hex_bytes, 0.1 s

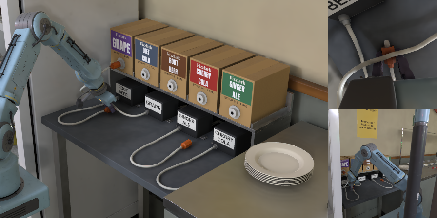R -209 973 1969, 33 91 26, 60 0 -80, 27. Base. Camera 992, 1 45 90, 100 -2 0

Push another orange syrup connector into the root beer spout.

800800800800800800FFE800800800
